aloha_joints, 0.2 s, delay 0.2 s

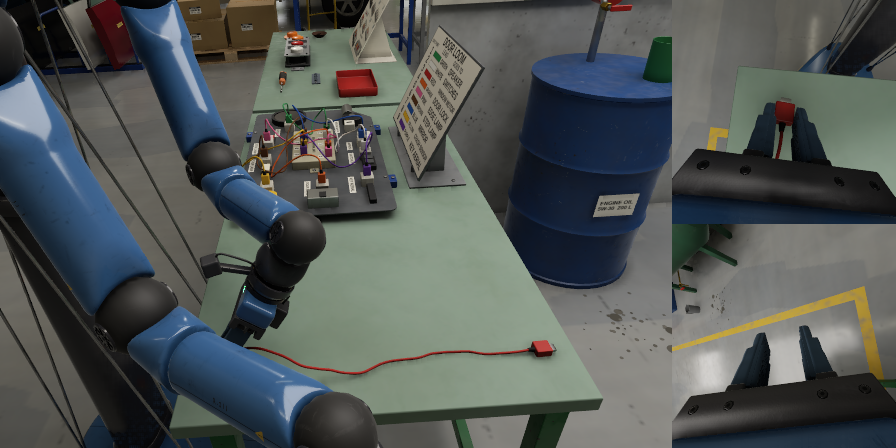R joints 30 24 78 -10 -66 -120, 611 -561 59, 43 -42 -80, -90 -12 -42, 37. L joints -49 31 70 34 -112 64, 310 -231 68, -53 -18 -83, -12 98 -13, 23. Torso joints 717. Base. Camera 561 -708 634, -12 82 -56, 99 12 -4
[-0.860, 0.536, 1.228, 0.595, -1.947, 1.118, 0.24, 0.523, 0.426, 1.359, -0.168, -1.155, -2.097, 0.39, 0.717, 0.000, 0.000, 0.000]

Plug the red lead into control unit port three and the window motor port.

[-0.844, 0.413, 1.538, 0.438, -1.928, 0.857, 0.00, 0.350, 0.417, 1.360, -0.184, -1.062, -2.293, 0.39, 0.717, 0.000, 0.000, 0.000]
